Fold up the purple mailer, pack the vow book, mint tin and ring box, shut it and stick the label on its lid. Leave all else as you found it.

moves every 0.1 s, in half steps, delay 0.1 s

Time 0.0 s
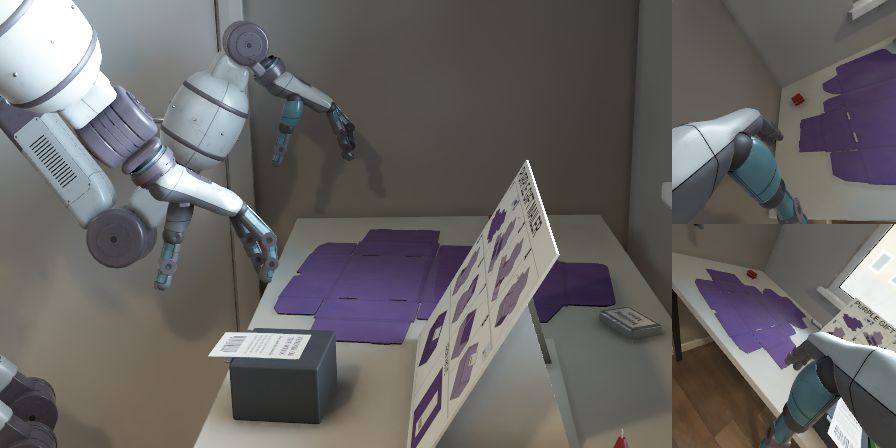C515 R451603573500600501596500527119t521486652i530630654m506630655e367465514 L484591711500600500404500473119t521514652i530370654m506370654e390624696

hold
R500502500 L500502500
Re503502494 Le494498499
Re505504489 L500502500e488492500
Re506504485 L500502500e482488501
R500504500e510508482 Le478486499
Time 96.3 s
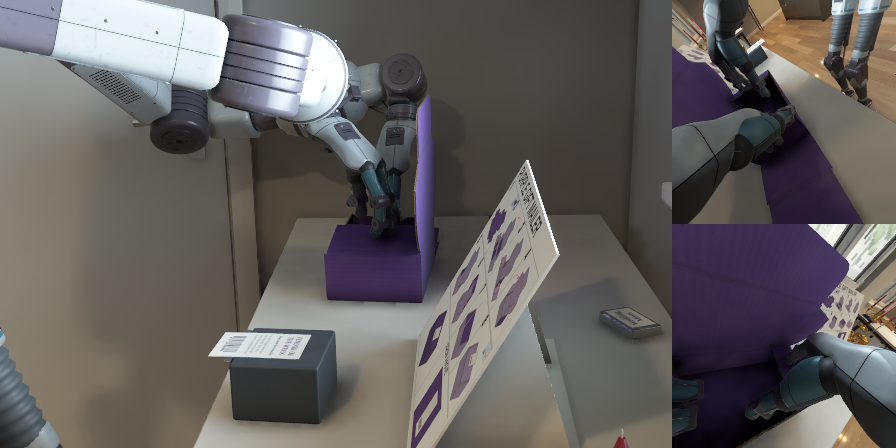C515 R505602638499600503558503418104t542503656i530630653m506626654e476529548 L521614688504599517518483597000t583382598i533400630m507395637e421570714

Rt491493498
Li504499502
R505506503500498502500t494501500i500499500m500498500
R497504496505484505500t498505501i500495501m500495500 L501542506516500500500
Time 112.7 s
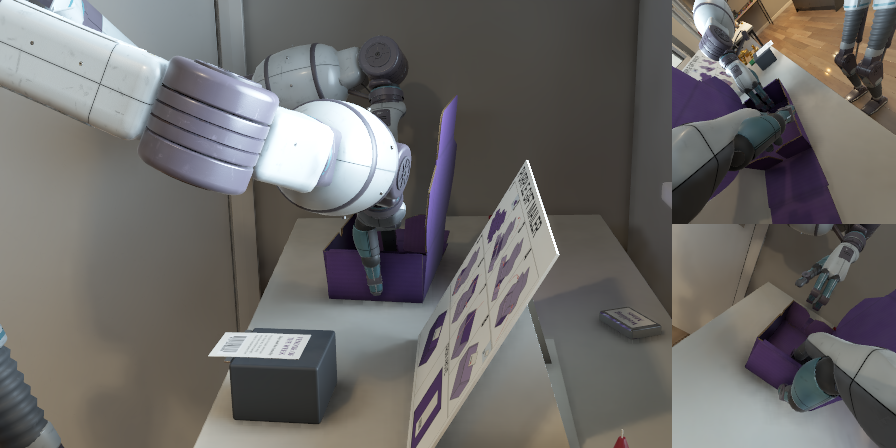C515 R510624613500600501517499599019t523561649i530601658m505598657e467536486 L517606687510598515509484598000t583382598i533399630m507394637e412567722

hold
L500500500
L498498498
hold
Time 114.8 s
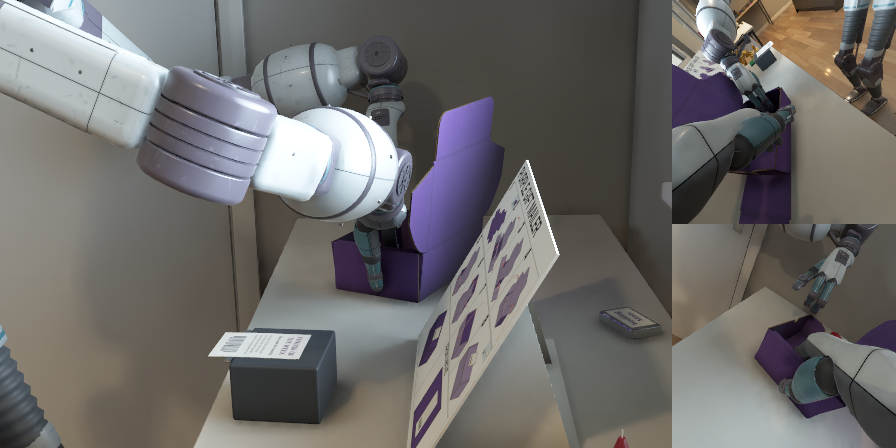C515 R510624616500600506517494598008t524567649i530602655m505587656e466539487 L517606687510598515509485598000t583382598i533399630m507394637e412567723

R501500506504500499500t498496501
Rt499497501i500503500
Ri500502500
Rt500502500i500501500
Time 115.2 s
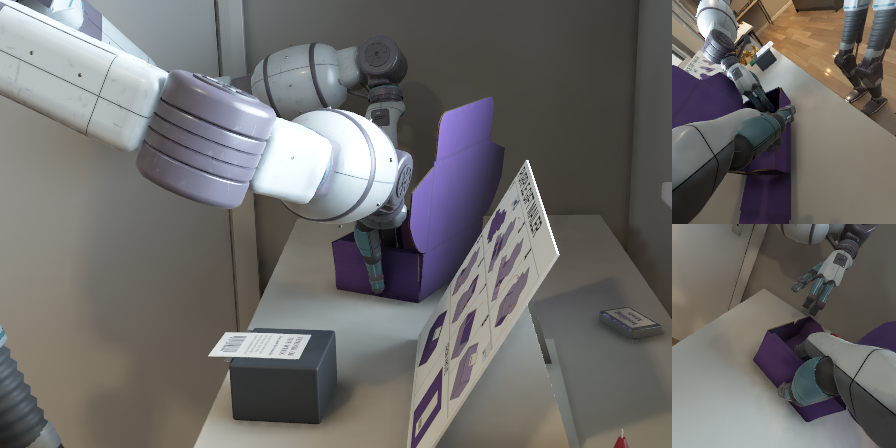C515 R510624617501600508517492598016t522560652i530609655m506584655e466540487 L517606687510598515509485598000t583382598i533399630m507394637e412567722

Rt501505498i500499500
Rt501503499
Rt500500499
Rt500501500
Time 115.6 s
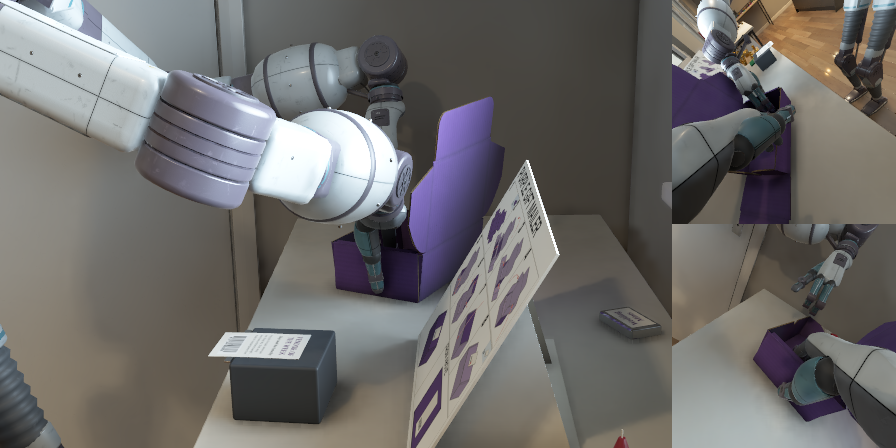C515 R510624617501600508517492598016t522561652i530609655m506584655e466540487 L517606687510598515509485598000t583382598i533399630m507394637e412567722

Rt500502499
R498500500t501506498i500499500m500499500
R496498499t501504499
R495498497
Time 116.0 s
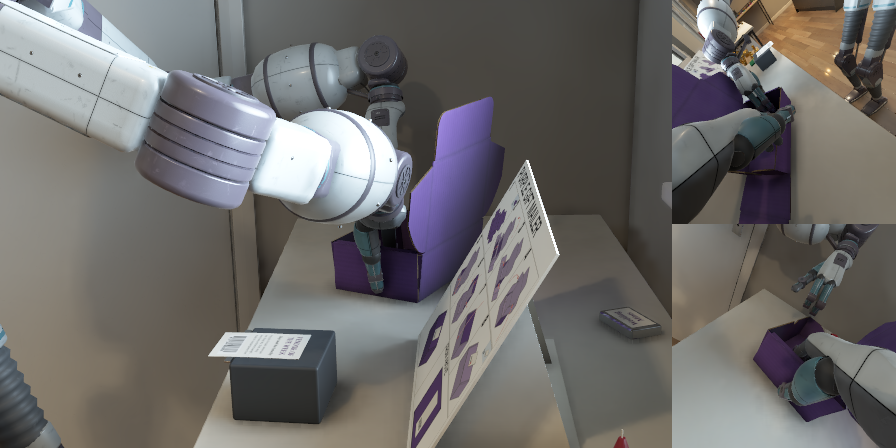C515 R510624617501600508517492598015t522561651i530609655m506584656e466540487 L517606687510598515509485598000t583382598i533399630m507394637e412567722

Rt500501500m500498499
Rt500499500i500501500
Rt499498500i500502500
Ri500497499
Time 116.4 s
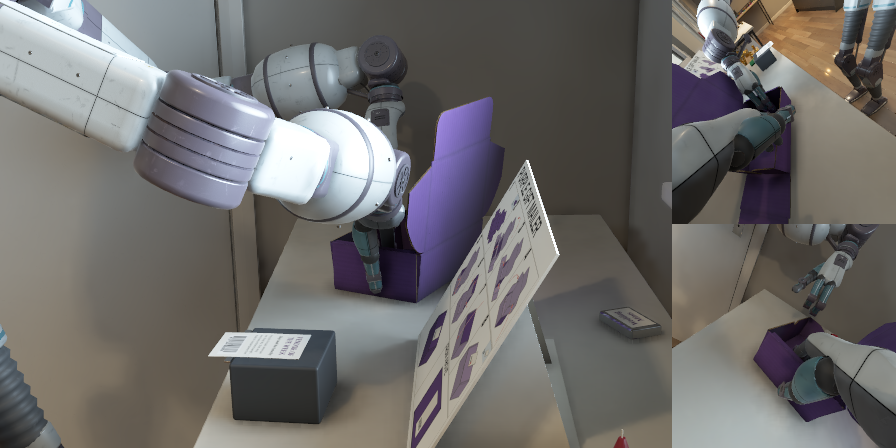C515 R510624617501600508517492598016t522561652i530609655m506584655e465540486 L517606687510598515509485598000t583382598i533399630m507394637e412567722

Ri500482500
Ri500484500
Rt500501500i500486501
Ri500488500
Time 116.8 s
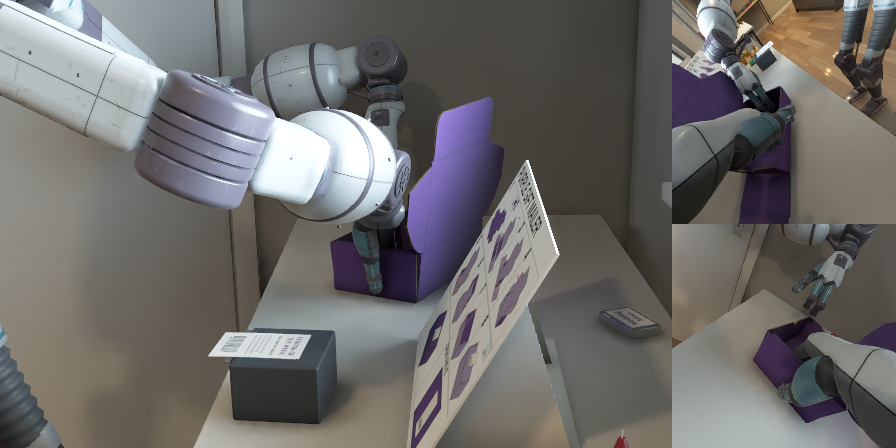C515 R510624617501600508517492598009t522559652i530594655m506584655e465540486 L517606687510598515509485598000t583382598i533399630m507394637e412567722

Ri500486499m500499500
Rt500501500i500484498
R500500500i500482496
hold
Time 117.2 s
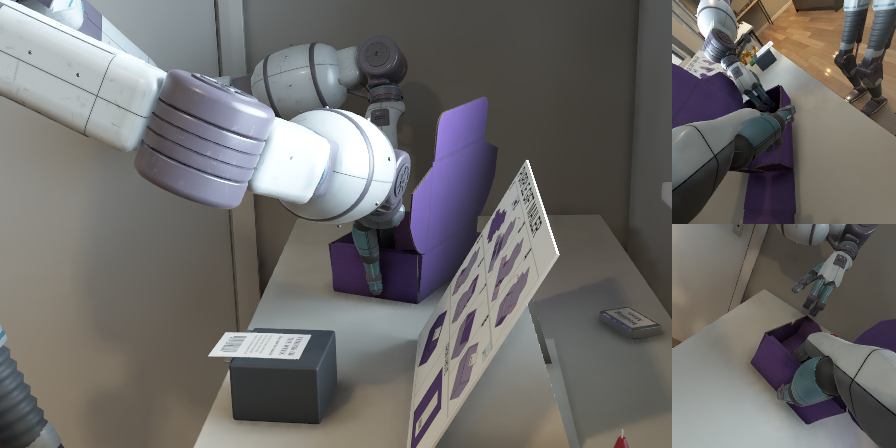C515 R510624617501600508517492598008t521556654i530585656m506583655e465539486 L517606687510598515509485598000t583382598i533399630m507394637e412567722

hold
Rt501503496i499496499m500496499
Rt501504496i499494499
Ri499492499
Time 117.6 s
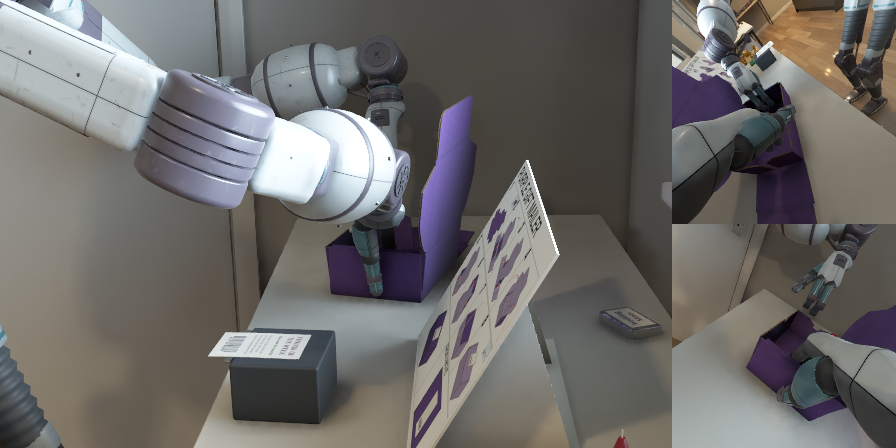C515 R510624617501600508517492598008t520553653i530581655m506581655e465539486 L517606687510598515509485598000t583382598i533399630m507394637e412567722

Rt501505497i499490498
Ri499490498
Rt501506496
Ri501492498
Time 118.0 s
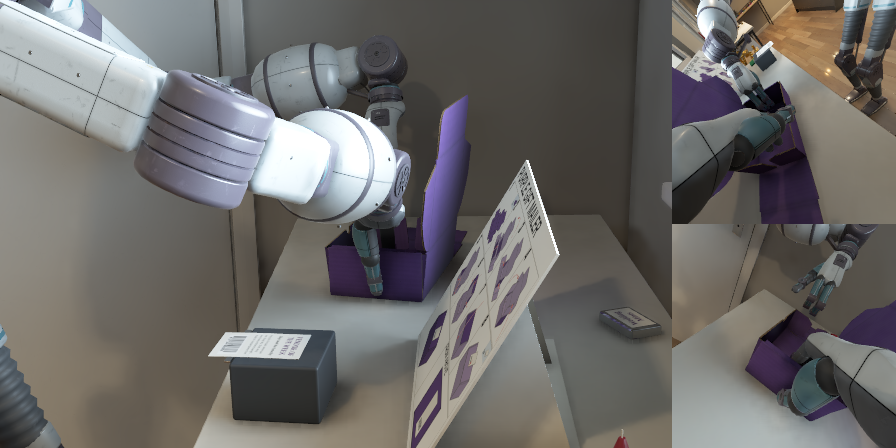C515 R510624617501600508517492598007t520551652i529578655m506579654e465540486 L517606687510598515509485598000t583382598i533399630m507394637e412567722

hold
hold
hold
R500500498t501493502i499500500m500497500e504490499
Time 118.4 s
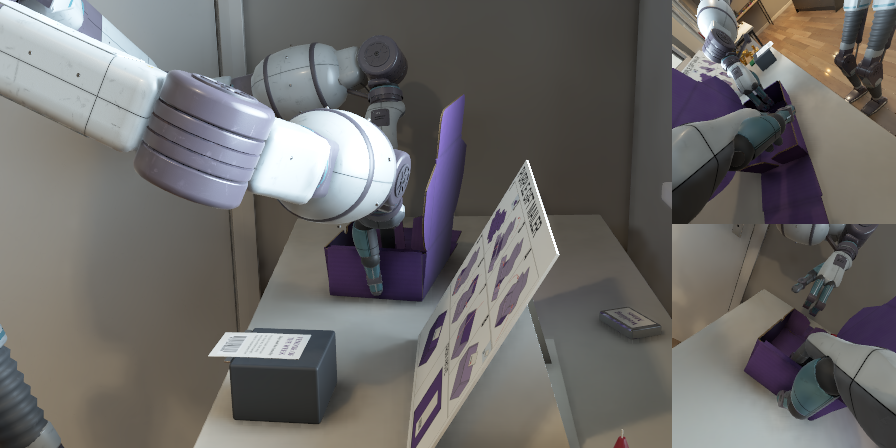C515 R510624617501600508517492598008t520550651i530576655m506579654e465540486 L517606687510598515509485598000t583382598i533399630m507394637e412567722

R499500494498498500500m500496500e504490497
R497498490m500496500
R494500485498496500500m500496500
R495500477496494499500i501500500m500496500
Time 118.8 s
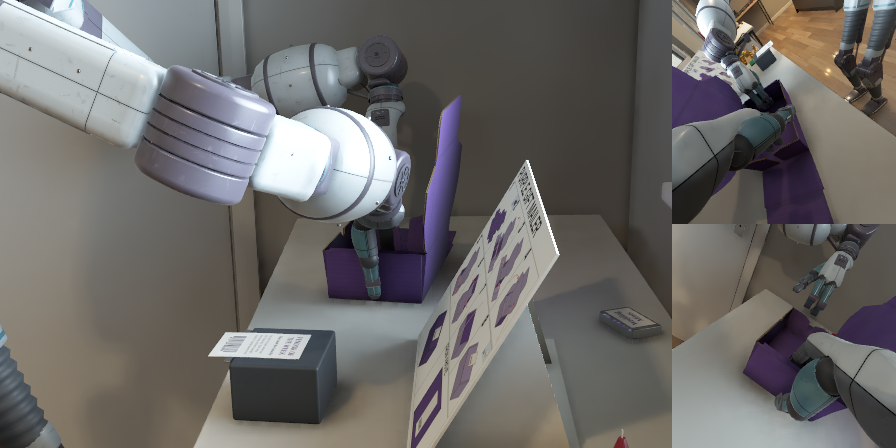C515 R509624615500600507516493598012t521543653i529577655m506575654e466538486 L517606687510598514509485598000t583382598i533399630m507394637e412567723

R494500473494492501500m500496500
R492502471494492501500i500499500m499500500
R494502471494494501500t501506498i500496499m500499499
R492502471494494501500t502512496i500492497m500498498
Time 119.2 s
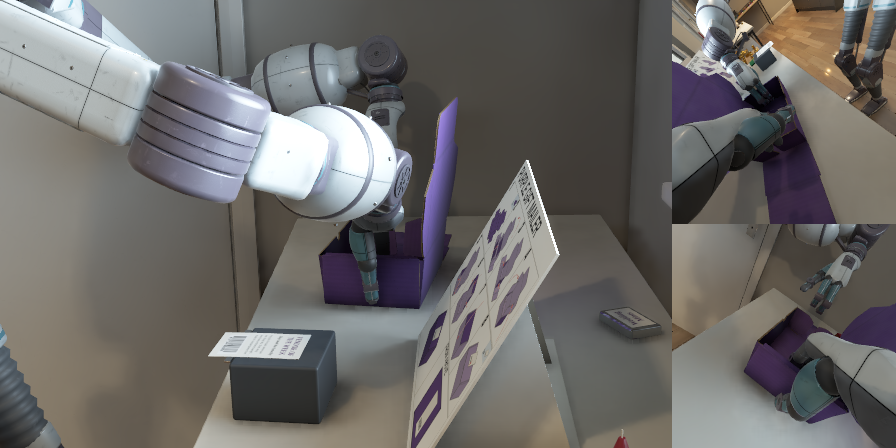C515 R508624609501600504510496599011t521543653i530576655m506573654e465537483 L517606687510598514509485598000t583382598i533399630m507394637e412567723

R492500473496492501500t502515495i500490497m500496498
R495500480496494501500
R496500486
R497500492498498500500e502490498
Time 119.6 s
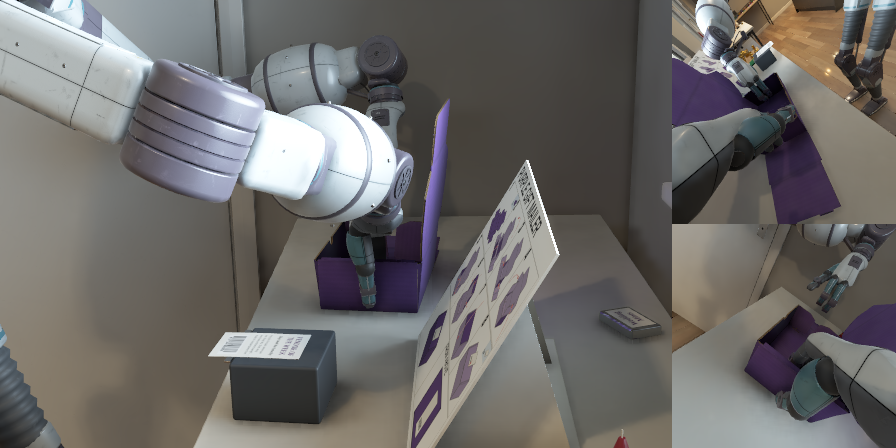C515 R507624604500600501506499600005t522547652i530574654m505571653e464536479 L517606687510598515509485598000t583382598i533399630m507394637e412567723

Rm501497499
R500498498
hold
R500500500
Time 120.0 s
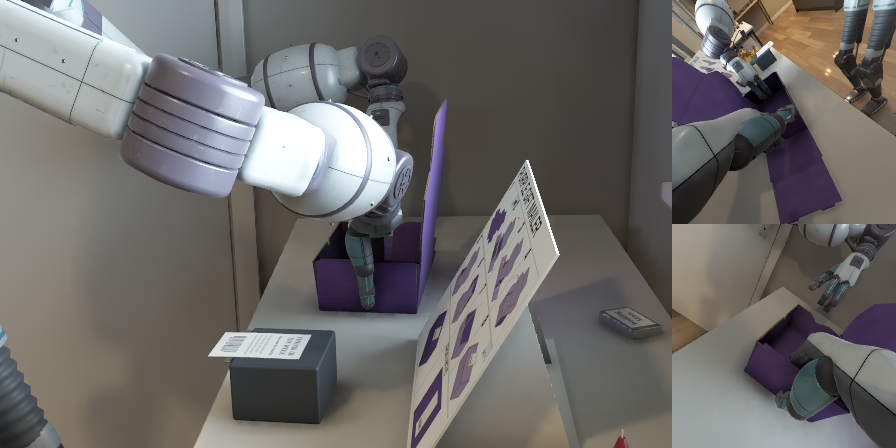C515 R506624603500600500506500600005t522547652i530573654m506571653e464535479 L517606687510598515509485598000t583382598i533399630m507394637e412567722

hold
L499500496
Rt501510497i499493498 L490500475500502498500
Rt501509497 L481498450500504498500
Ri500494498 L470498428500506498500
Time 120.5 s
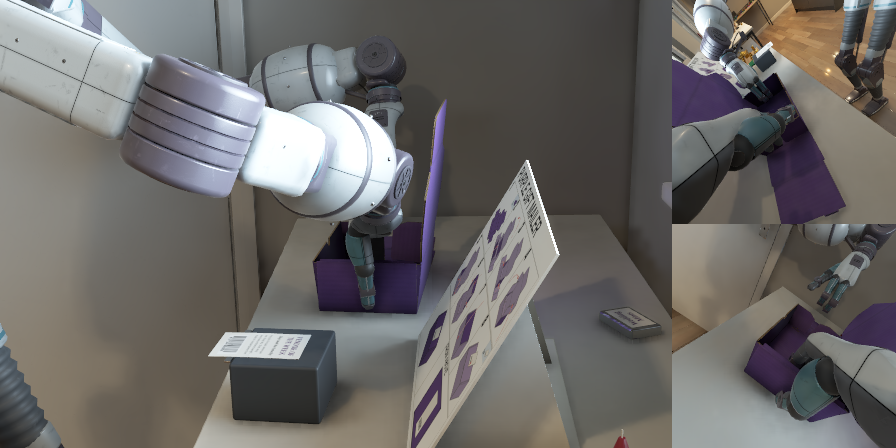C515 R506624603500600500506500600005t522547652i530573654m506571653e464535479 L515606684511598514510485598000t583382598i533399630m507394637e411567722

Rt501509498m500498499 L465498412499508496500
Rt501508498 L463498406499508496500
L465496406497508496500
Rm500497499 L463498406498508498500
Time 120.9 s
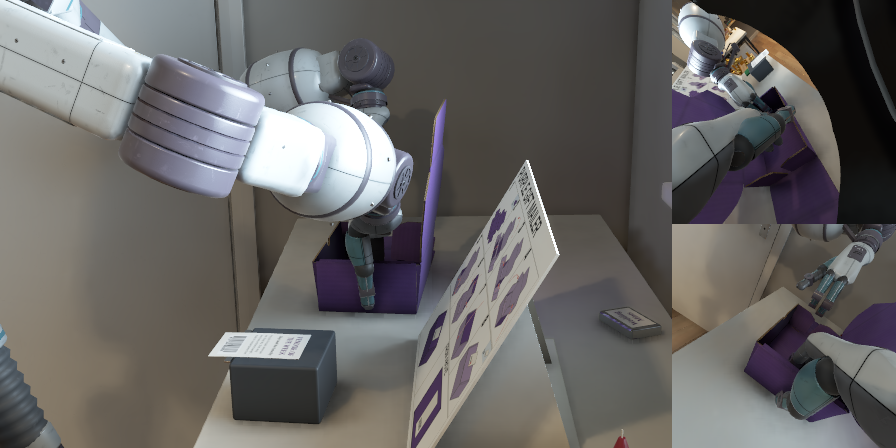C515 R506624603500600500506500600005t522547652i530573654m506571653e464535479 L508605665514598514515484598000t583382598i533399630m507394637e409571720

L463500406498508498500e500530472
L464498404497508496500e501532467
L462498404497508496500e504528469
L463496406497510496500e508526469
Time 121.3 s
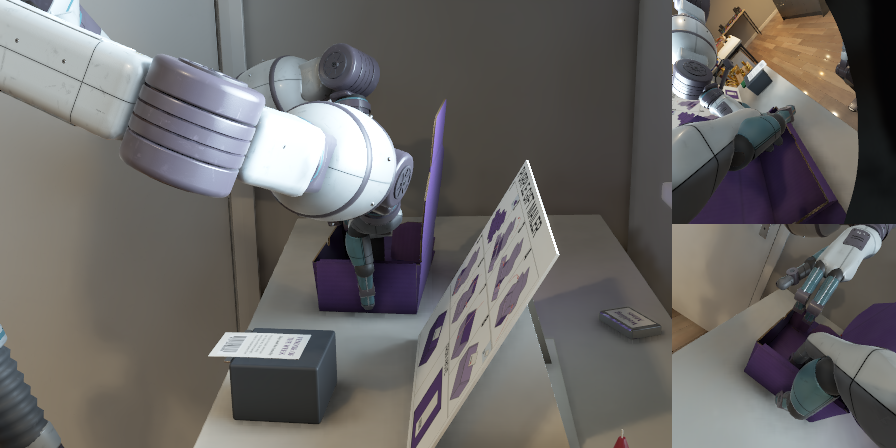C515 R506624603500600500506500600005t522547652i530573654m506571654e464535479 L500605644518598512520484597000t583382598i533399630m507394637e409577714

L465498410500510498500e511526464
L469500420500508498500
L474504433498506498500
L484518460
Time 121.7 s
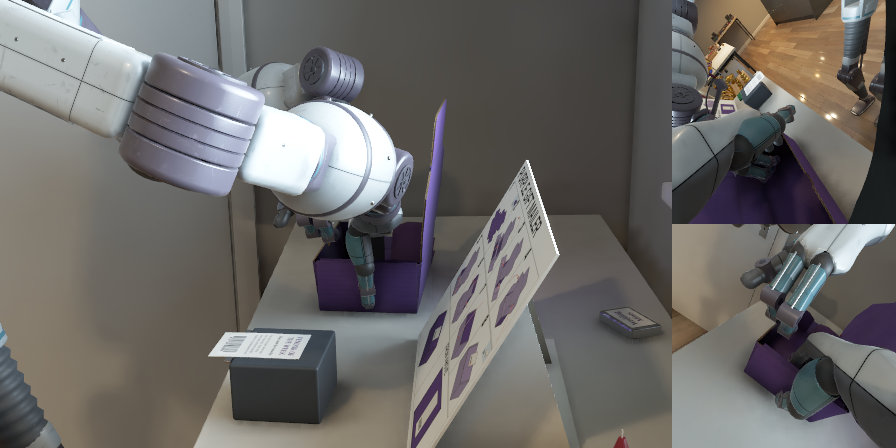C515 R506624603500600500506500600005t522547652i530573654m506571654e464534479 L493604625521597511526484595000t583382598i533399630m507394637e411582707

L494528485
L500532500500500500500
L501530504504500497500
L499522504506500497500
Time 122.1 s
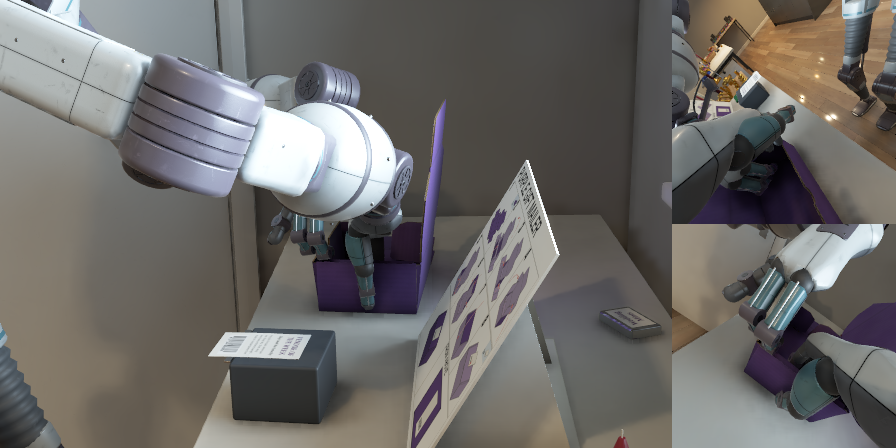C515 R506624603500600500506500600005t522547652i530573654m506571654e464535479 L492610622521597511527484595000t583382598i533399630m507395637e410585705

L499524506508500499500m500500501
L499532508512500498500m500500502
L499538510514500498500m501500504
L502542512516500500500
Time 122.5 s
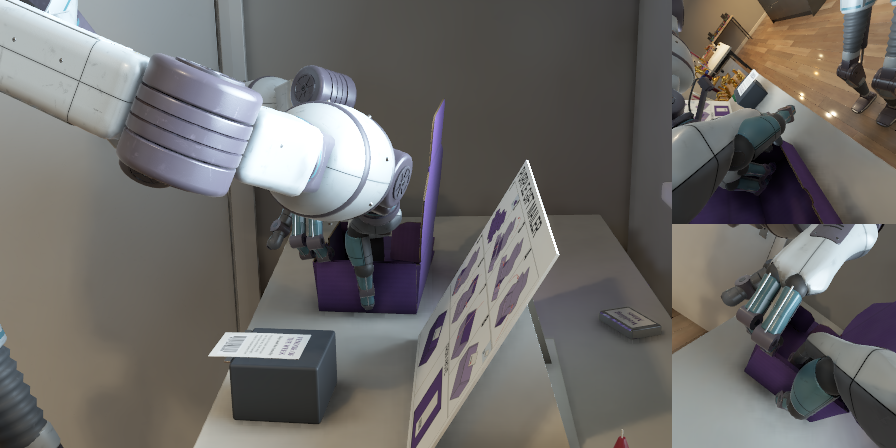C515 R506624603500600500506500600005t521547652i530574654m506572654e464535479 L492611622523597512527482595000t583382598i533399630m506396633e409585705

L502546514518500499500m502499507
L502546514
Lm503498508
Lm503498509
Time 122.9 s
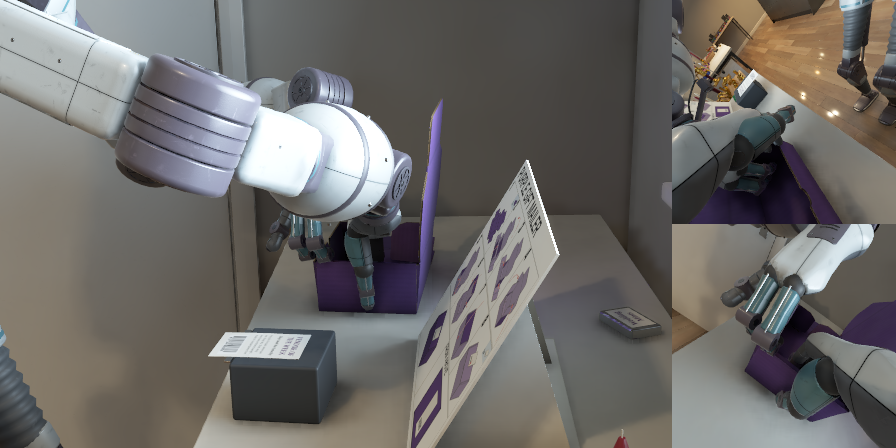C515 R506625603501600500506500600005t521548652i530574654m506572654e464535479 L492611622525596510526483595000t583382598i533399629m505397633e407584706

Li501500500
Lm504499509
Lm504498509
L504542512m504497510
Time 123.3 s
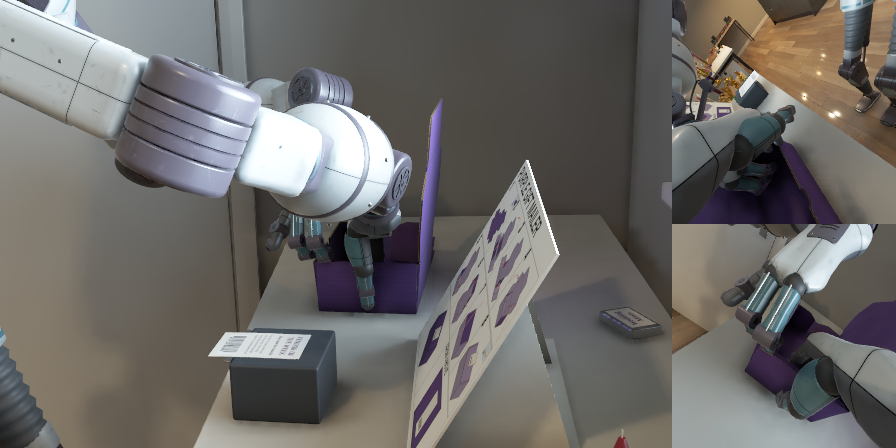C515 R506625603501600500506500600005t521548652i530574654m506572654e464535479 L491611622525596509526484595000t583382598i534399630m505396635e407585706

L503528508516500502500m505497510
L501510506508500501500e505504493
L500496502508500499500
L500482498508502499500
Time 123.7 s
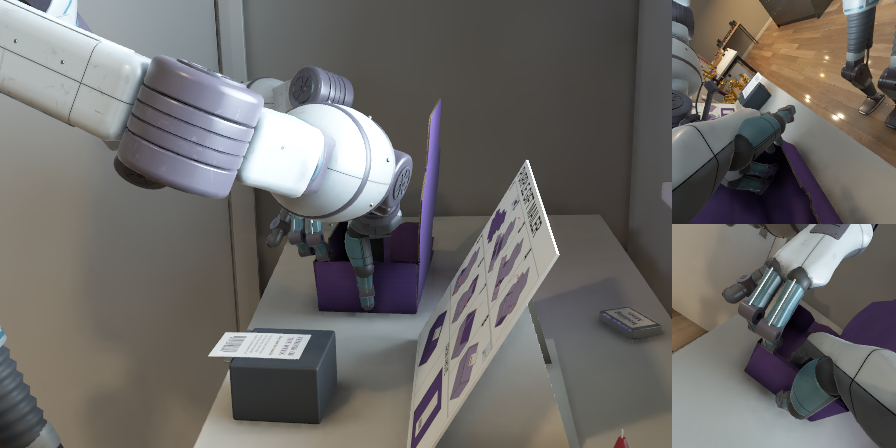C515 R506625603500600500506500600005t521548652i530574654m506572654e464535479 L492610622524597506526488596000t583382598i534400630m508395643e405585707

R502498500498502500500 L500474498508502499500m502498500
R502502500494506501500 L501474504506498499500m498500495
R500506502492510501500 L504484532505482503500m497501493
R501510504490514501500 L509494563501466506500m497501495
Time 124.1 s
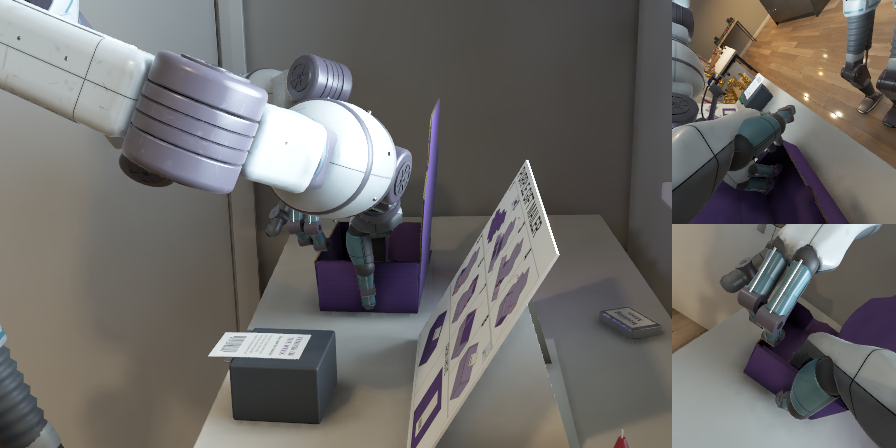C515 R507625603500600497508503600005t521547652i530574654m506572654e465534480 L492605623525596509524485596000t583382598i534399630m509394641e408584707

R503512504490514501500 L514496585501454506500e456488532
R501514504490512501500 L515496595501448508500m499500499e454490531
R500518502 L517498591499446508500e455492526
R500522500496504503500 L518500582499446506500e456496520
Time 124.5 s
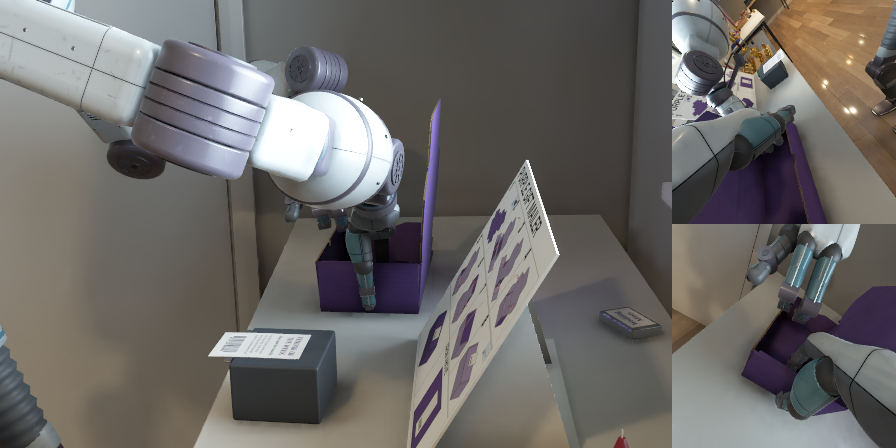C515 R507625604499600490517510598005t521546652i530571653m506572654e466532483 L494604642515598516490485598000t583382598i534399630m507395638e400582713

R500526498i499498500m500496499 L516502568499446506500e461502512
R500526498 L514504559499444504500e466508503
R500528498500500500500t501510497i500497499m500497499 L513506551499444504500e467512497
R499530496 L513506547498446502500e470516490
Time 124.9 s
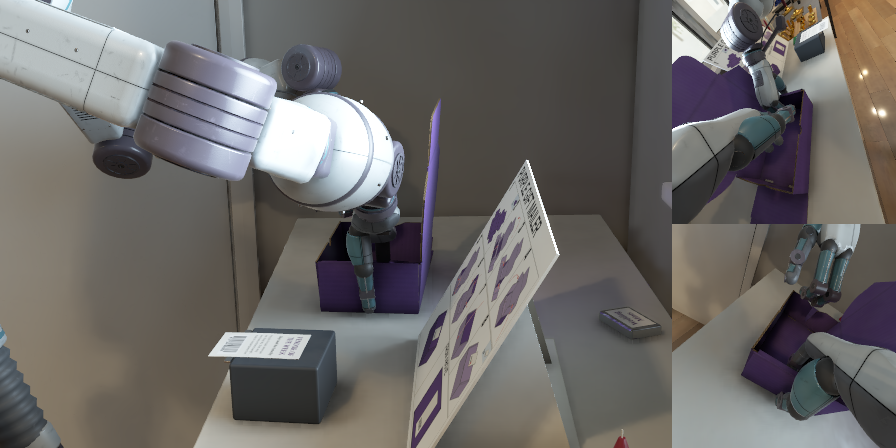C515 R507626604498599490518510598005t521545653i530570653m506570653e467532484 L497604656503598518452486586000t583382598i534399630m506395637e392582716

R499530494 L514504544498446502500
L514508544498446502500
L516506544498444502500
L514506544498444502500
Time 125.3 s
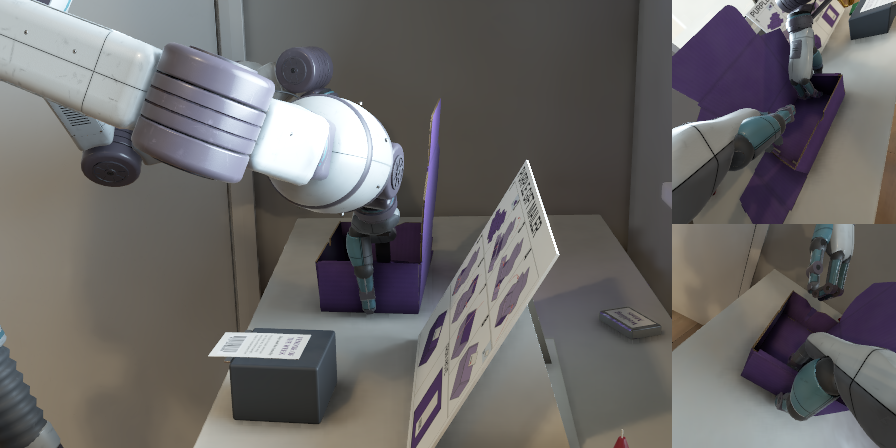C515 R507627604498600491519509598005t521544653i530569652m506570653e467533484 L499605666493599515421486560000t583382598i534399630m506395637e386585713

L516508544498446502500e490526473
L520512540498446500500
L525516535499446496500
L527518533499446494500
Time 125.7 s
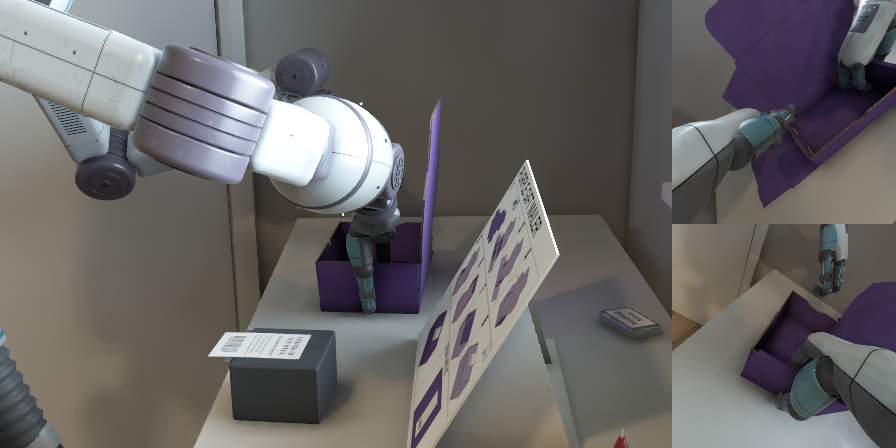C515 R507627604498600491519509598005t521544653i530569652m506570653e467533483 L501607675487599508404486523000t583382598i534399630m506395637e384590708

L529520532499446492500
L530524530499446492500
L532524526501446492500
L534524526501446492500
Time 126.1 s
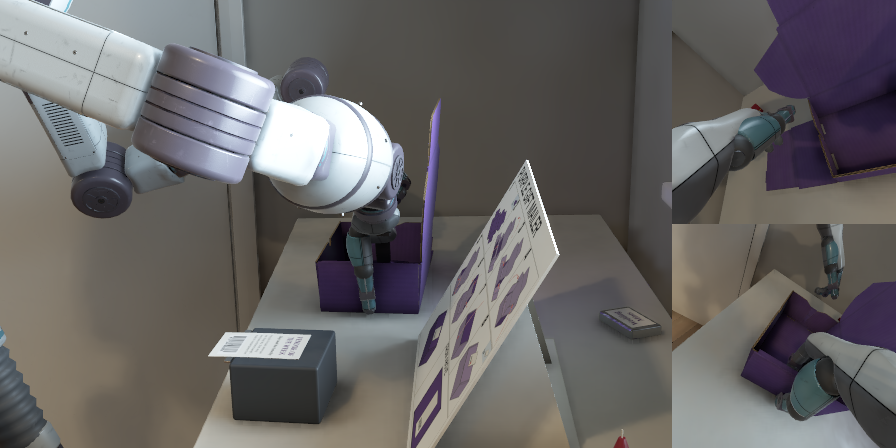C515 R507627604498600491519509598005t521544653i530569652m506570653e467533483 L507611682490599501402490482000t583382598i534399630m506395637e383597699

L532524524501450492500
L527522520501454492500
L520516515501468494500
L513510508502480498500
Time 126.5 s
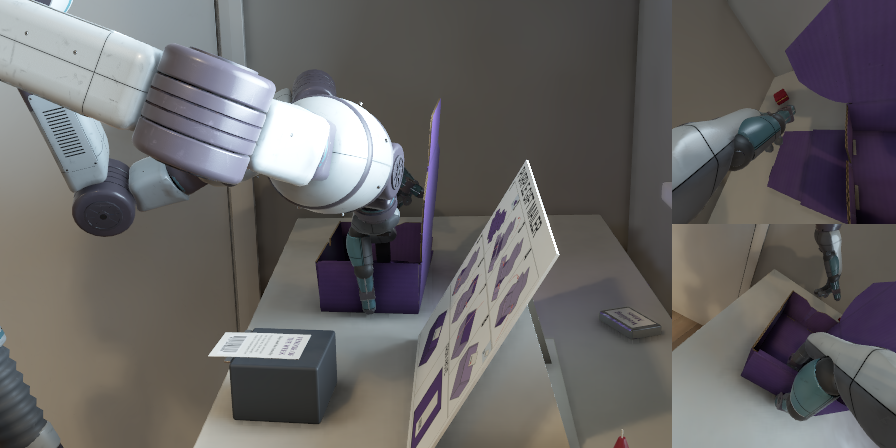C515 R507627604498600491519509598005t521544653i530569652m506570653e467533483 L513615688496600498414495449000t583382598i534399630m506395637e387603687

L508506503
hold
hold
hold
L504502499500500500500
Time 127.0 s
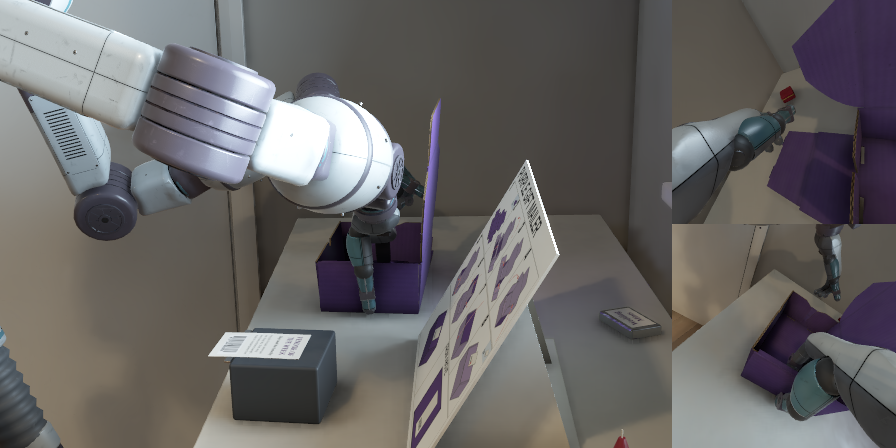C515 R507627604498600491519509598005t521544653i530569652m506570653e467533483 L514616688497600498417496444000t583382598i534399630m506395637e388604684

hold
L506502499
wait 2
L504502501
hold
L505504503
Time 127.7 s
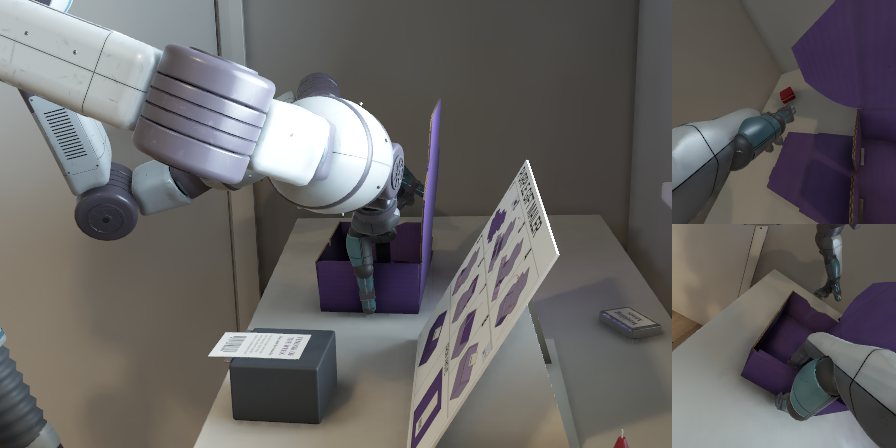C515 R507627604498600491519509598005t521544653i530569652m506570653e467533483 L514616688497600498417496444000t583382598i534399630m506395637e388604684

L504516514
L504530528500498500500
L504544540500496500500
L504550544500496500500
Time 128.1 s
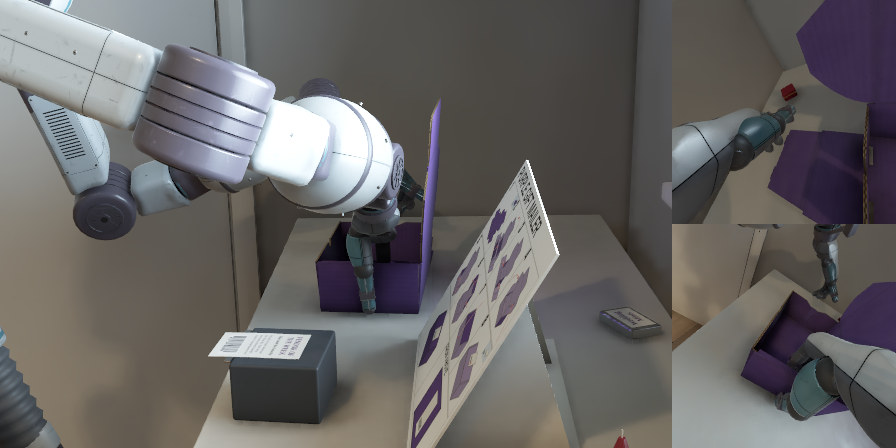C515 R507627604498600491519509598005t521544653i530569652m506570653e467533483 L514620692497600498418496443000t583382598i534399630m506395637e388604685

L502550532
L503542518
L503530506
L504522501
